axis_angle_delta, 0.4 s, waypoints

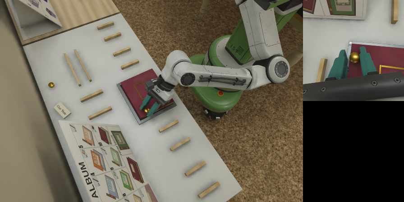R 793 193 58, 62 17 -77, 27 -96 0, 30. Base. Camera 966 440 773, -26 -34 -90, -87 50 6

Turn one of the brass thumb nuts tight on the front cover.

position: 0.1 0.0 -0.2; rotation: -0.36 0.66 0.66 34.5
base: 0.0 0.0 0.0
